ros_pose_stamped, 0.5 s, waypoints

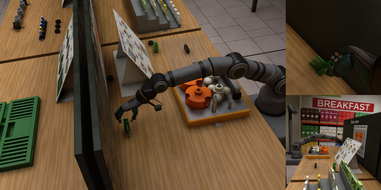R 751 30 64, 27 1 -96, 96 4 27, 36, tips 13 15 104, 18 63 105, 4 64 105. Base. Camera 770 867 949, -9 -74 -67, -98 19 -8
pose: {position: {x: 0.7512, y: 0.0298, z: 0.0641}, orientation: {x: 0.687, y: 0.714, z: 0.100, w: 0.094}}
gripper: {position: 0.0356}
thumb: {thumb_x: 0.0125, thumb_y: 0.0151, thumb_z: 0.1044}
index: {index_x: 0.0180, index_y: 0.0629, index_z: 0.1051}
middle: {middle_x: 0.0036, middle_y: 0.0637, middle_z: 0.1050}
base: {forward: 0.0000, left: 0.0000, turn_left: 0.000}

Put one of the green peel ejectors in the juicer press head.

pose: {position: {x: 0.7514, y: 0.0296, z: 0.0552}, orientation: {x: 0.686, y: 0.714, z: 0.098, w: 0.098}}
gripper: {position: 0.0323}
thumb: {thumb_x: 0.0129, thumb_y: 0.0169, thumb_z: 0.1041}
index: {index_x: 0.0176, index_y: 0.0618, index_z: 0.1055}
middle: {middle_x: 0.0035, middle_y: 0.0620, middle_z: 0.1050}
base: {forward: 0.0001, left: 0.0002, turn_left: 0.000}
